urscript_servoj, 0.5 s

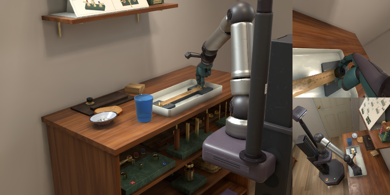R joints 45 22 9 101 -17 22 18, 489 -323 48, -1 1 -100, 74 -67 -1, 38, tips 15 21 124, 24 73 125, 7 74 125, -10 41 66, -21 39 60. Torso joints 505. Base. Camera -574 1205 642, 65 -68 -34, -73 -68 -3
servoj([0.7773, 0.3841, 0.1512, 1.7580, -0.2928, 0.3856, 0.3177])
rq_move(155)
set_thumb([0.015, 0.021, 0.124])
set_index([0.024, 0.073, 0.125])
set_middle([0.007, 0.074, 0.125])
set_ring([-0.010, 0.041, 0.066])
set_little([-0.021, 0.039, 0.060])
set_torso([0.505])
set_base([0.000, 0.000, 0.0000])

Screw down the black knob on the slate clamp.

servoj([1.4667, 0.6721, 0.9242, 1.5918, -0.0880, 0.6416, -0.7954])
set_thumb([0.016, 0.021, 0.124])
set_index([0.024, 0.074, 0.125])
set_middle([0.007, 0.073, 0.125])
set_ring([-0.010, 0.041, 0.065])
set_base([0.000, 0.000, -0.0001])
